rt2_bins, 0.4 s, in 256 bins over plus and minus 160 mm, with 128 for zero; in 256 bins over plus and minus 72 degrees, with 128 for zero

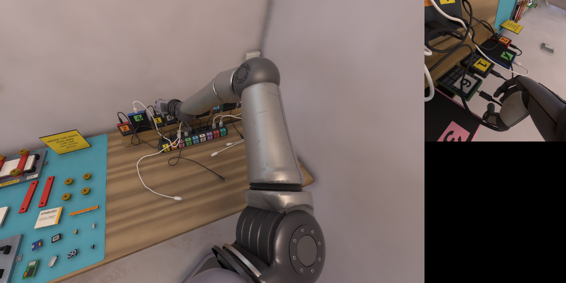R 659 -331 1006, 66 -59 -45, 67 74 1, 7, tips 14 25 90, 15 54 91, 5 37 63, -8 33 55. Base. Head -45 51. Camera 105 -56 1486, 45 -44 -78, -70 -71 0

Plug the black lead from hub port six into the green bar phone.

0 128 128 128 128 128 128 231 128 128 128 128 128 128 128 128 128 128 128 128 128 128 128 128 128
